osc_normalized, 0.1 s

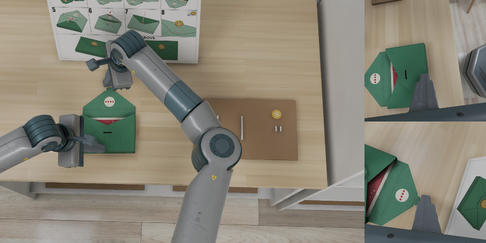R 760 -309 16, 12 32 -94, 99 -13 8, 0. L 572 -227 36, -5 -35 -94, -95 32 -7, 0. Base. Camera 219 -338 1335, 26 -10 -96, -35 -94 0

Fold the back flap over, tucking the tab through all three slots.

[0.001, -0.001, 0.007, 0.000, 0.000, 0.000, 0.99, 0.000, 0.000, 0.000, 0.000, 0.000, 0.000, 1.00, 0.000, 0.000, 0.000]
